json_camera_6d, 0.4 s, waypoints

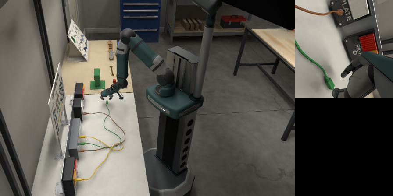R -307 6 2019, -11 44 89, -99 3 -14, 19, tips 16 23 124, 15 71 125, 6 44 74. Base. Camera 1256, 4 -81 -59
{"arm": {"position": [-0.307, 0.006, 2.019], "rotation": [0.088, 0.898, -0.431, -0.990, 0.031, -0.137], "gripper": 0.019, "thumb": [0.016, 0.023, 0.124], "index": [0.015, 0.071, 0.125], "middle": [0.006, 0.044, 0.074]}, "base": [0.000, 0.000, 0.000]}

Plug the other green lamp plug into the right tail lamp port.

{"arm": {"position": [-0.307, 0.029, 2.035], "rotation": [0.090, 0.898, -0.431, -0.990, 0.032, -0.139], "gripper": 0.014, "thumb": [0.015, 0.027, 0.124], "index": [0.016, 0.065, 0.125], "middle": [0.006, 0.044, 0.074]}, "base": [0.000, 0.000, 0.000]}
